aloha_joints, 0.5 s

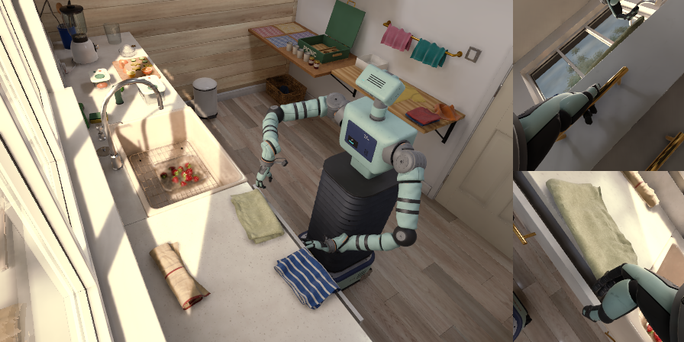R joints 74 43 -60 91 103 -105 84, 516 -112 953, -42 -7 -91, 89 14 -42, 28, tips 13 19 105, 18 59 105, 3 60 105. L joints 27 43 -74 85 -62 -72 156, 487 191 758, 82 -14 -55, -54 9 -84, 0, tips 52 -81 67, 19 -66 85, 4 -55 83. Torso joints 266. Base. Camera 1176 829 2063, -40 -63 -67, -87 49 6
[0.464, 0.749, -1.286, 1.479, -1.079, -1.254, 2.721, 0.00, 0.052, -0.081, 0.067, 0.019, -0.066, 0.085, 0.004, -0.055, 0.083, 1.300, 0.754, -1.055, 1.580, 1.793, -1.827, 1.457, 0.35, 0.013, 0.019, 0.105, 0.018, 0.059, 0.105, 0.003, 0.060, 0.105, 0.266, 0.000, 0.000, 0.000]

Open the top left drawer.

[0.392, 0.808, -1.310, 1.616, -1.057, -1.303, 2.672, 0.00, 0.053, -0.081, 0.067, 0.019, -0.063, 0.084, 0.004, -0.054, 0.083, 1.302, 0.755, -1.055, 1.583, 1.795, -1.829, 1.460, 0.35, 0.013, 0.019, 0.105, 0.018, 0.059, 0.105, 0.003, 0.060, 0.105, 0.265, 0.000, 0.000, 0.000]
